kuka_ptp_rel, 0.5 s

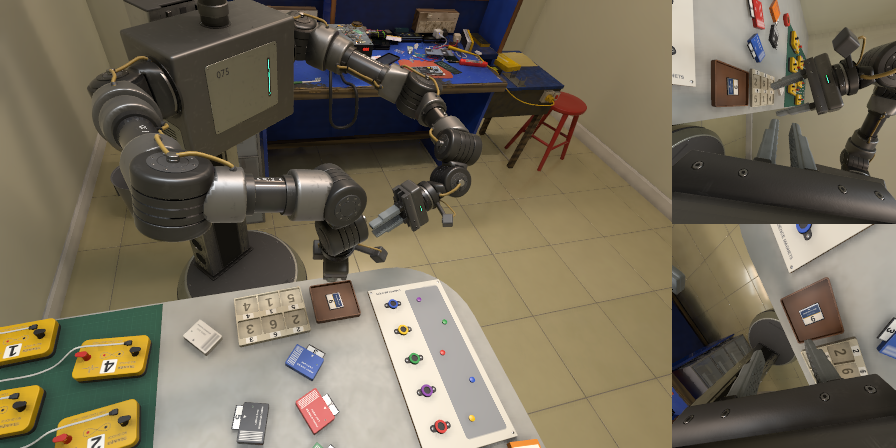R joints 102 24 -108 90 -67 28 -61, 528 -140 131, -21 26 -94, 60 -73 -33, 56. L joints 79 17 -80 64 -56 50 -68, 566 -27 187, -36 -87 -35, -38 -21 90, 16. Torso joints 700. Camera 785 -562 801, -35 58 -74, 79 60 9

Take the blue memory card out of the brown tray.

R: PTP_REL {A1 -3.37, A2 -7.62, A3 -7.41, A4 -1.50, A5 1.40, A6 -16.26, A7 -7.66}
L: PTP_REL {A1 -9.41, A2 3.76, A3 11.59, A4 7.05, A5 3.39, A6 -14.03, A7 16.65}
